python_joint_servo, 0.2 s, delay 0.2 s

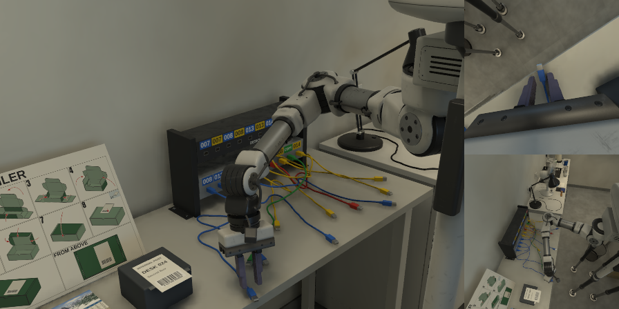R joints 21 89 -111 126 -94 67 123, 479 255 800, -19 7 -98, 34 94 0, 24. Torso joints 666. Camera -183 848 1457, 71 -60 -38, -65 -76 -3
arm.servo_j([0.374, 1.549, -1.935, 2.198, -1.633, 1.172, 2.151])
arm.gripper.move(0.024)
torso.move(0.666)

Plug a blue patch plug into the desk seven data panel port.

arm.servo_j([0.367, 1.524, -1.972, 2.178, -1.670, 1.152, 2.148])
